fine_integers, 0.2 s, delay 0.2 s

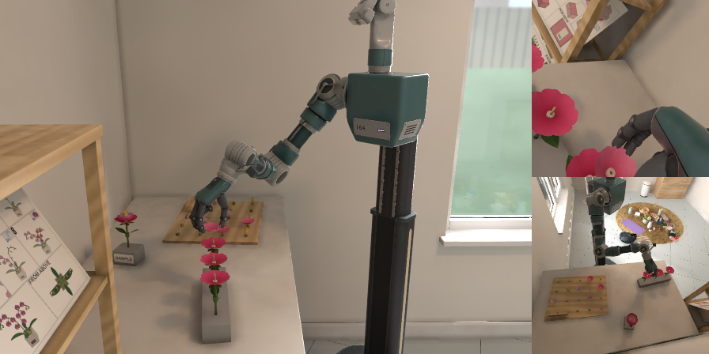R 596 -177 207, 1 0 -100, 98 -21 1, 47, tips 15 16 124, 24 78 125, 7 78 125, -10 43 56, -22 42 51. Base. Camera 1376 856 727, -67 -69 -28, -72 69 0
59603,-17685,20675,24351,19764,33,4713,1493,1585,12407,2387,7761,12529,664,7836,12504,-1009,4350,5563,-2210,4179,5066,0,0,0

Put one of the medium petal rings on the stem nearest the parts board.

59599,-17423,19627,24350,19761,28,3227,1589,2442,12336,2342,7342,12498,659,7401,12433,-1020,4373,5550,-2142,4179,5146,1,3,-1
